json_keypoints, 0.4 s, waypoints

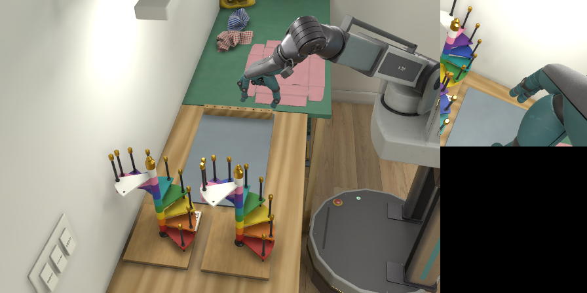R 481 442 1272, 0 0 -100, 98 -19 0, 69, tips 15 5 122, 24 89 123, 7 90 123, -9 31 78, -18 32 70. Base. Camera 290 1380 1966, 23 -71 -67, -96 -27 -4
{"arm": {"points": [481.1, 441.1, 1391.6, 437.1, 449.8, 1271.7, 524.6, 433.3, 1271.5], "thumb": [15.1, 5.5, 122.1], "index": [23.6, 89.4, 122.8], "middle": [6.6, 89.6, 123.1], "ring": [-9.0, 31.4, 78.1], "little": [-18.4, 31.7, 70.2]}, "base": [0.0, 0.0, 0.000]}

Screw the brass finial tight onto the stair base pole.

{"done": true}
